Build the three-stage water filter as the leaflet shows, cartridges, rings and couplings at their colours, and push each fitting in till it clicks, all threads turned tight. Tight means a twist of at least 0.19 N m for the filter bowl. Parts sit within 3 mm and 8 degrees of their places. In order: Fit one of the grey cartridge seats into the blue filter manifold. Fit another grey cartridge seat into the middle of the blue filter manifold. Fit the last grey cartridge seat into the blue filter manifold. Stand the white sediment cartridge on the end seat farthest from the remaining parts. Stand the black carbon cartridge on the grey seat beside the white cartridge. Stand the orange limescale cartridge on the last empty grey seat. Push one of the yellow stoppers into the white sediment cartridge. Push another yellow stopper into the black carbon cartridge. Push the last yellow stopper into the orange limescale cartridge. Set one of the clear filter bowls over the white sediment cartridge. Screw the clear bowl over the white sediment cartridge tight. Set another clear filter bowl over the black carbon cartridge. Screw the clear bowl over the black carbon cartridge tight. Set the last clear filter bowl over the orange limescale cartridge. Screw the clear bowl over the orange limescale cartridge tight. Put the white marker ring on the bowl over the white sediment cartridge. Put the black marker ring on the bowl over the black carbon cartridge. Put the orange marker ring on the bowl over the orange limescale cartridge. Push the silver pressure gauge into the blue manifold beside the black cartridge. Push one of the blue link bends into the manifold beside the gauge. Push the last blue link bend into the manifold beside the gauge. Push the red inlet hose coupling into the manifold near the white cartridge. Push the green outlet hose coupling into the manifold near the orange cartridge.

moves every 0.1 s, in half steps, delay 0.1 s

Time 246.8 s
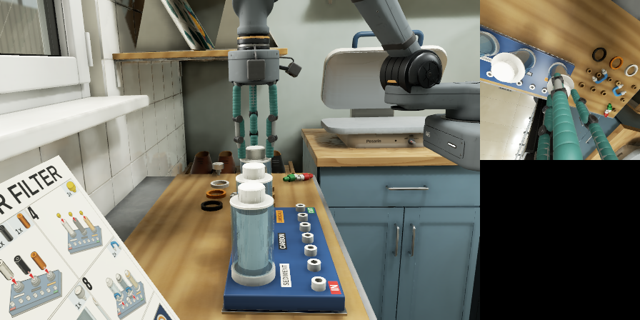C514 R507542450500600500405500530049e559449469

R500500500500474500500
hold
hold
hold
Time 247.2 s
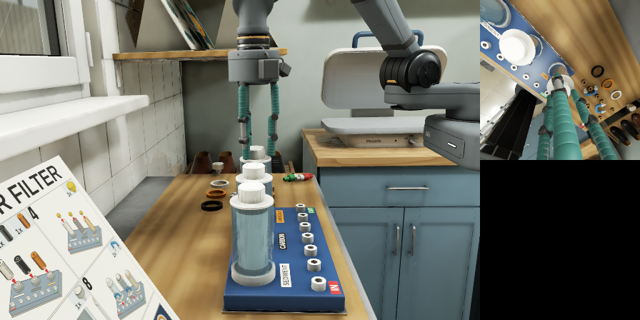C514 R507542450500600500400500510049e559449469

hold
hold
hold
R500500500500544500500
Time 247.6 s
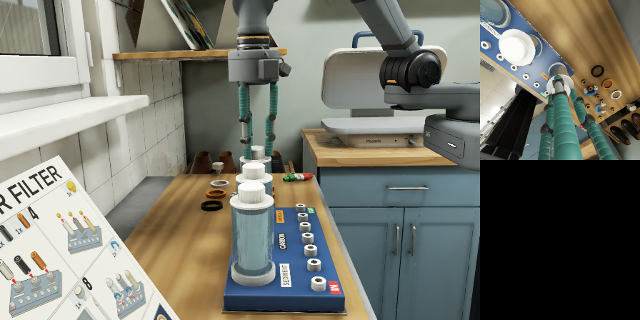C514 R507542450500600500401500510039e559449469

R500500500500586500500
R500500500500600500500
R500500500500602500500
R500500500500602500500
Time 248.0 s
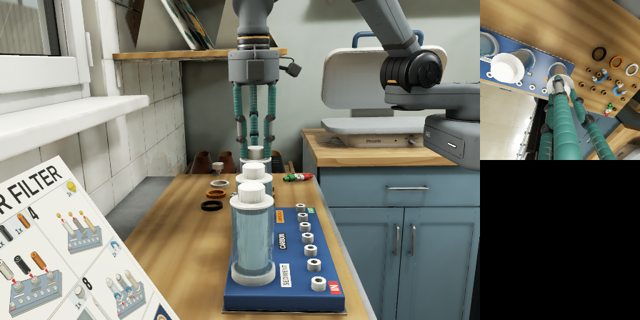C514 R507542450500600500418500557038e559448468

R500500500500602500500
R500500500500602500500
R500500500500602500500
R501500497500604500500
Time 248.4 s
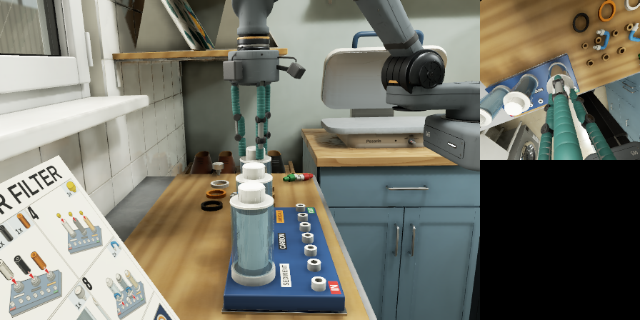C514 R507543450500600500490500600038e559448466

R501500497500602500500
R499500498500602500500
R499500498500602500500
R499500498500602500500
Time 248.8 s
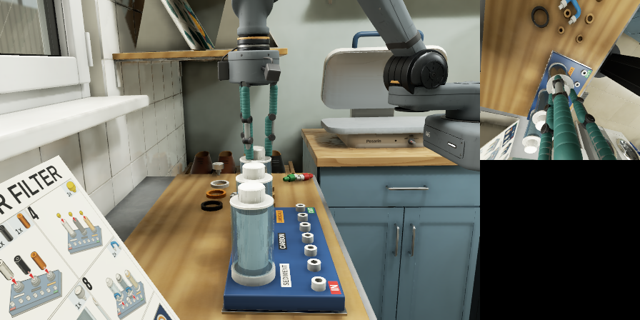C514 R507543450500600500563500578038e559447464

R499500498500602500500
R499500498500604500500e499500498
R499500498500604500500
R499500498500600500500
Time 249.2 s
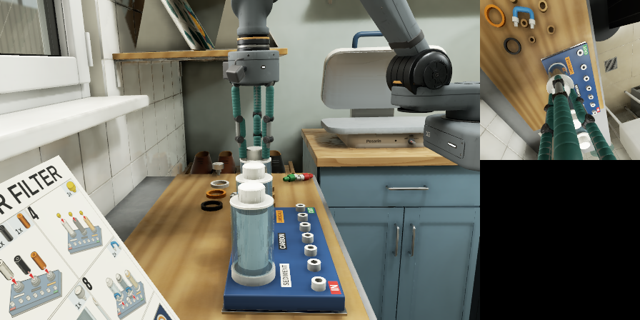C514 R507543450500600501598499521038e559447463

R499500498500602500500
R499500498500604500500
R499500498500602500500
R499500498500602500500
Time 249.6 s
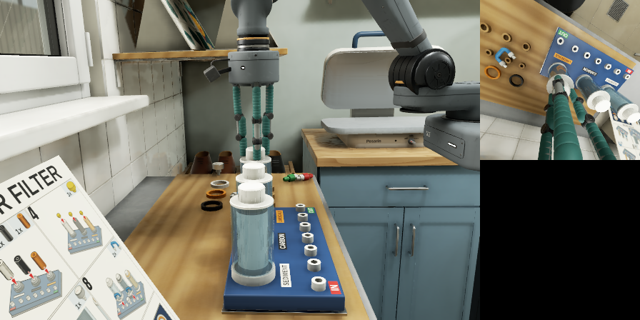C514 R507543450501600500580500440038e560447461

R499500498500596500500
R497500499500560500500
hold
hold
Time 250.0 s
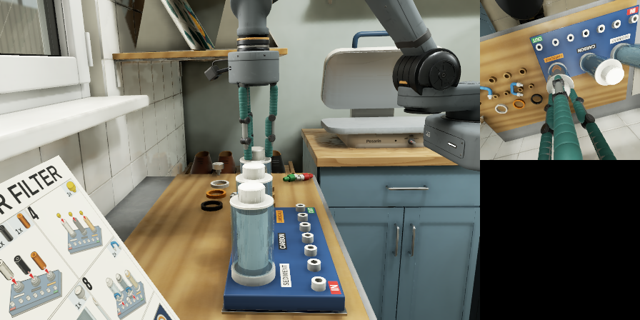C514 R507543450501600500536500407038e560447459

hold
R497500499500494500511
R497500499500482500500
R499500498500444500500
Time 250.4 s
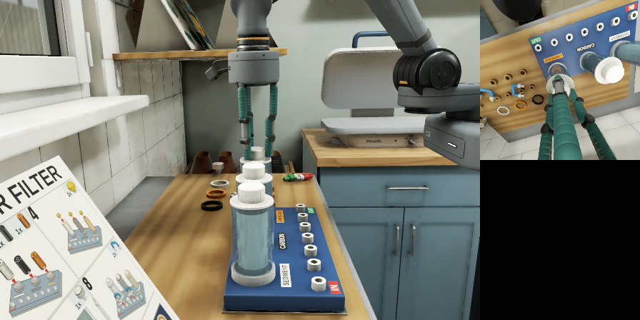C514 R507543450501600500539500408042e560447460

R500500500500408500500
R501500502500392500500
R501500502500390500500
R500500500498390501500
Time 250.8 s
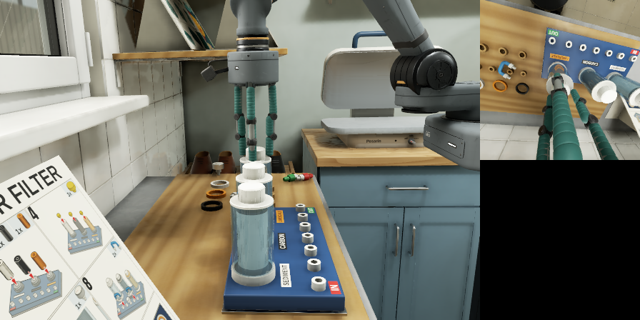C514 R507543450500600501588500452049e560447461

R500500500500388500500
R500500500500388500500
R500500500499388498500
R500500500499388498500
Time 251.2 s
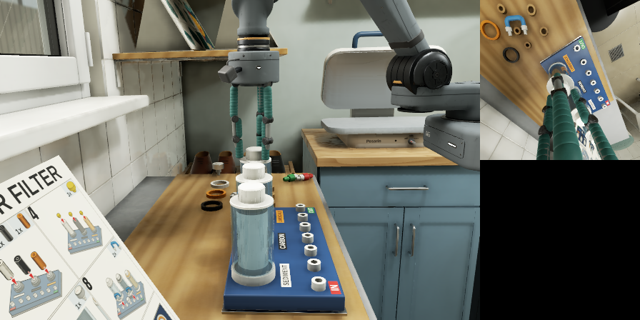C514 R507543450500600501597500523049e560447463

R500500500500390500500
R500500500500388500500
R502500499500390500500
R500500500499390498500
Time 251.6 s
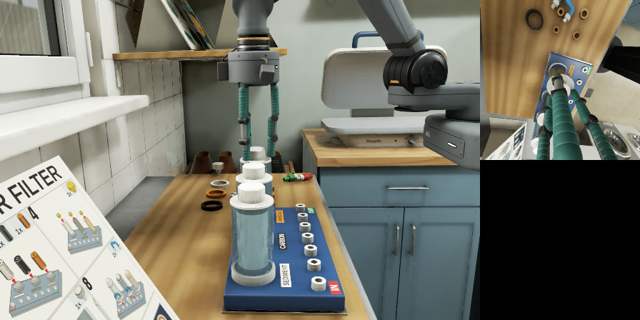C514 R507543450500600501547499588049e559447465

R500500500499390498500
R500502500500390500500
R500502500500390500500
R500500500499388498500
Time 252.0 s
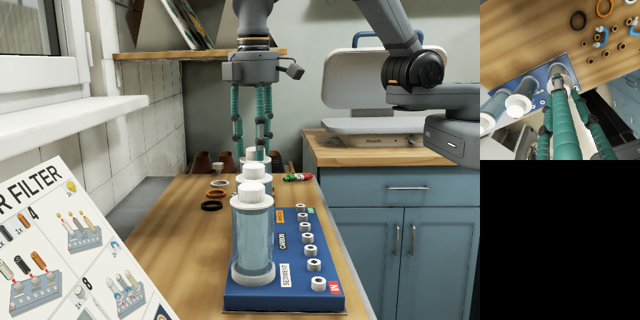C514 R507543450500600501457499590049e559448467

R500500500499388498500
R500500500500390500500
R500500500500398500478
R500500500500436500500
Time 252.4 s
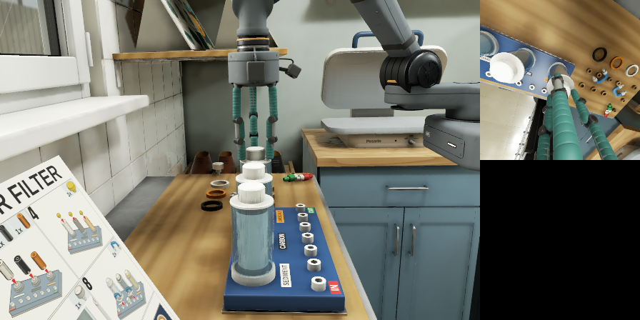C514 R507543450500600500408500539049e558449469

R500500500500476500500
hold
R500500500500500500500
hold
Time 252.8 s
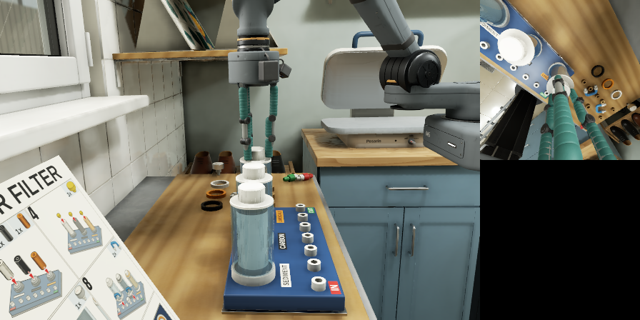C514 R507543450500600500401500510039e558449469

hold
R500500500500542500500
R500500500500586500500
R500500500500602500500
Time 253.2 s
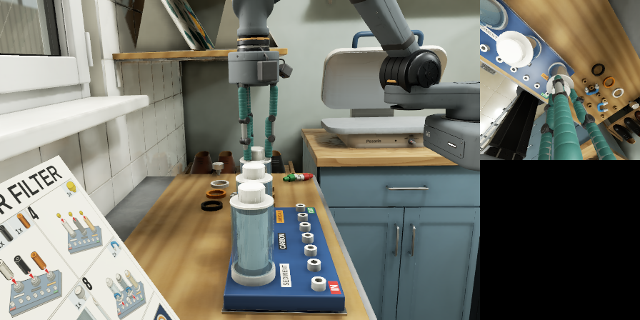C514 R507543450500600500405500531038e558449469

R500500500500602500500
R502500499500602500500
R502500499500602500500
R502500499500602500500
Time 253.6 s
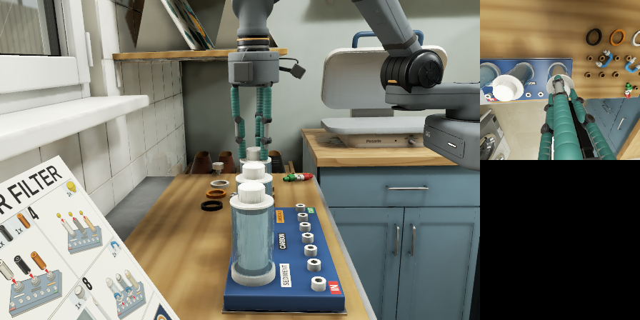C514 R507543450500600500453500588038e559448467

R499500498500604500500
R499500498500602500500
R499500498500602500500
R499500498500604500500
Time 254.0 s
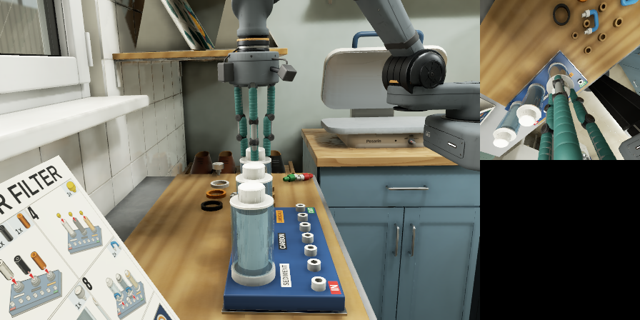C514 R507543450500600500519500598038e559448466

R499500498500602500500
R499500498500602500500
R499500498500602500500
R499500498500602500500
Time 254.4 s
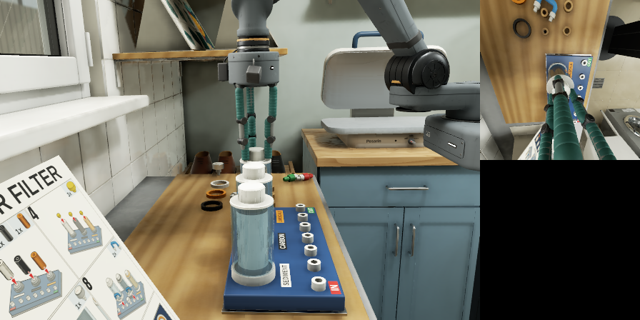C514 R507543450500600500587499549038e559447463

R499500498500602500500
R499500498500602500500
R499500498500602500500
R499500498500602500500
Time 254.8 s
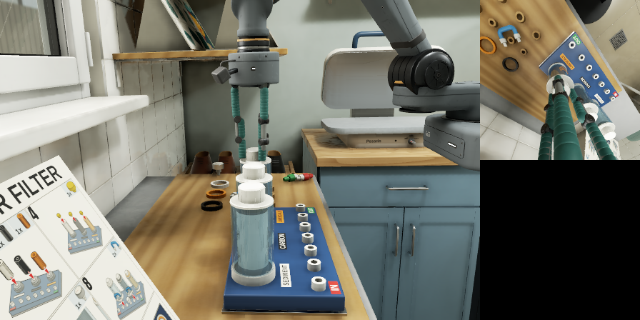C514 R507543450500600500597500474038e560447461

R499500498500602500500e500500496
R497500499500604500500
R497500499500596500500
R497500499500558500500
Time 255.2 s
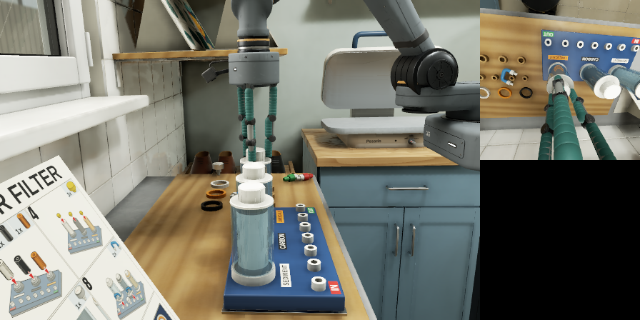C514 R507543450500600500559500419038e560447460

R497500499500520500500
hold
hold
R497500499500492500511
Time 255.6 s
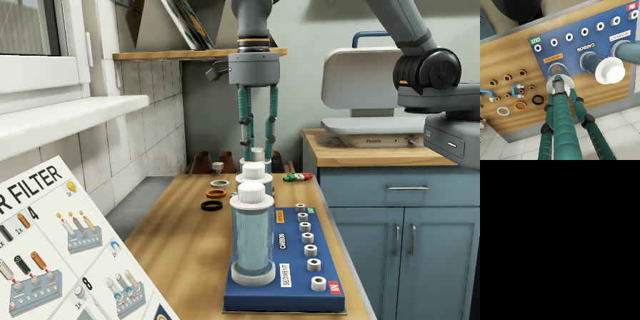C514 R507544450501600500536500407038e560447459

R497500499500480500500
R497500499500444500500
R500500500500410500500
R501500502500392500500
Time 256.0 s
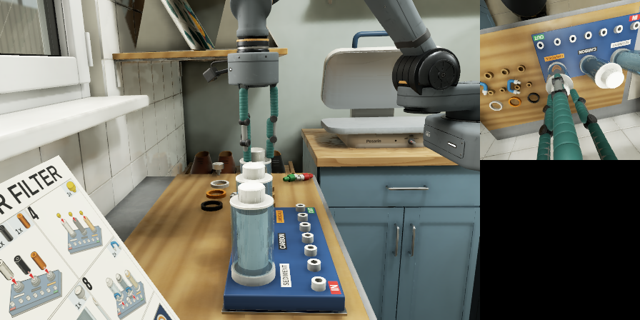C514 R507544449500600500554500416050e560447460

R501500502500390500500
R500500500500390500500
R500500500500388500500
R500500500500388500500
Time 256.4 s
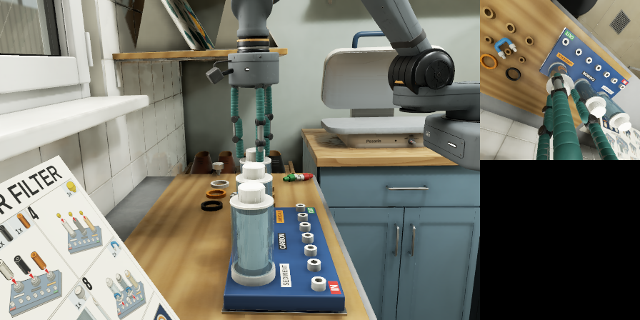C514 R507544450500600501598500481050e559447462

R500500500499388498500
R500500500499390498500
R500500500499390498500
R500500500498390501500
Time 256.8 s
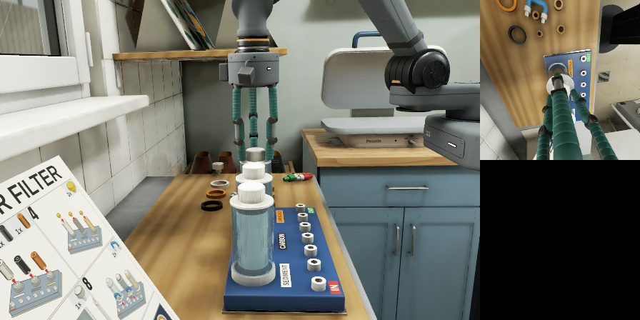C514 R507544450500600501580499561050e559447464

R500500500498390501500
R500500500500390500500
R500500500500390500500
R500500500499390498500
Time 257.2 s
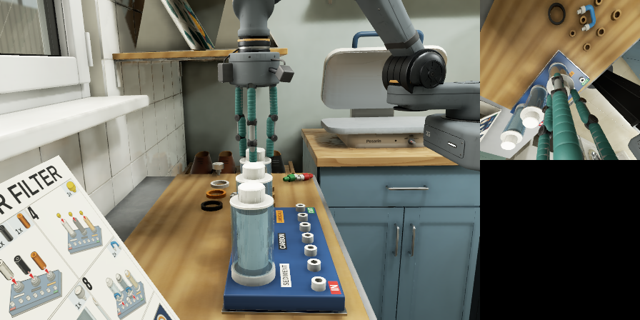C514 R507543450500600500498500600050e559448467

R500500500499390498500
R500500500500388500500
R500500500500390500500
R500500500500390500500
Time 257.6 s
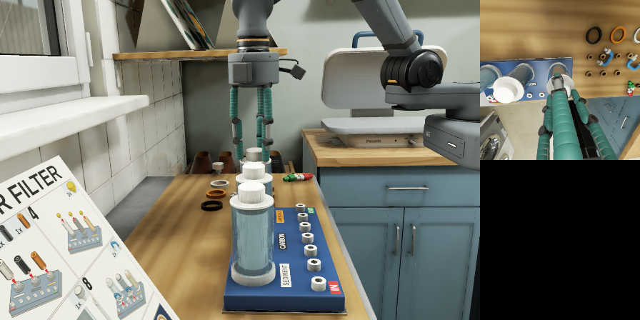C514 R507544450500600500432500573050e558448468

R500500500500396500478
R500500500500434500500
R502500499500476500500
R500500500500496500500
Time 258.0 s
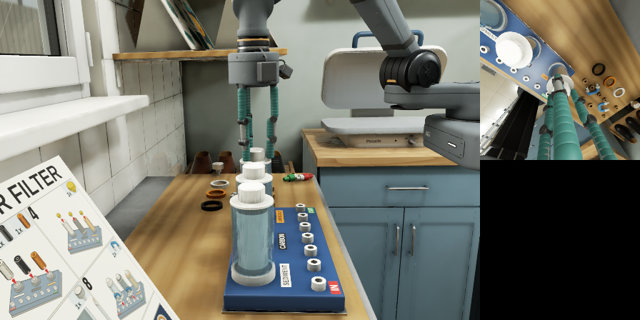C514 R507543450500600500401500513042e558449469

hold
hold
R502500499500546500500
R502502499500590500500
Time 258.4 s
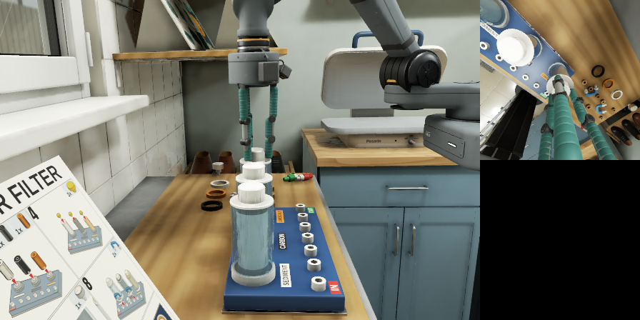C514 R507543450500600500401500515039e558449469

R502502499500606500500
R502502499500608500500
R501502497500608500500
R501502497500608500500
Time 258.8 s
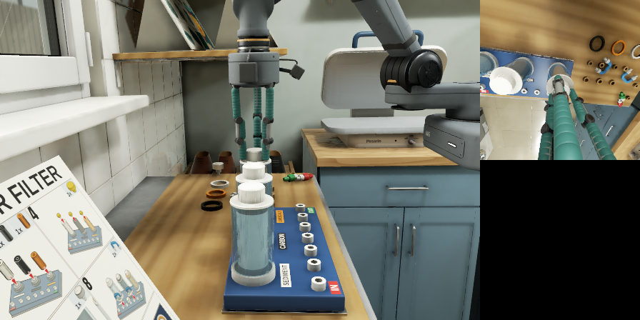C514 R507544450500600500442500581038e559448467

R501502497500606500500
R499502498500608500500
R499502498500608500500
R499502498500608500500
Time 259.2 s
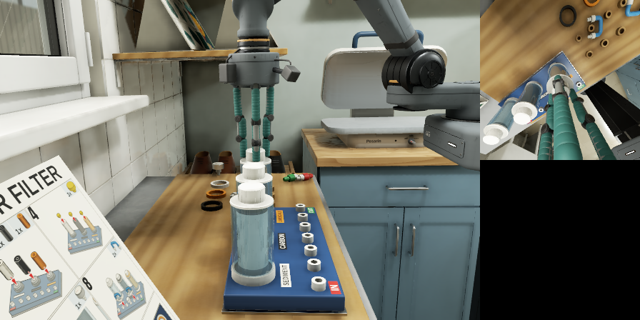C514 R507544450500600501519499598038e559448466

R499502498500608500500
R499502498500608500500
R499502498500608500500
R499502498500606500500
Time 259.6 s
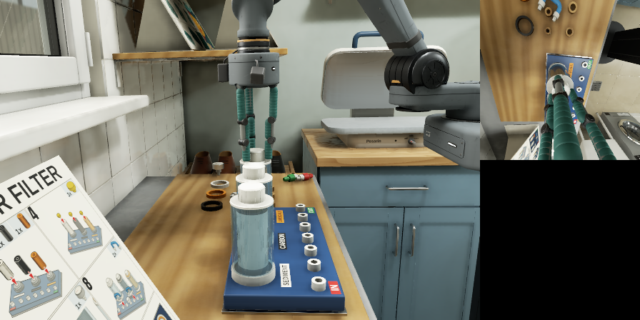C514 R507544450500600501584499554038e559447463

R499502498500608500500
R499502498500606500500
R499502498500594500500e502500499
R497502499500580500500
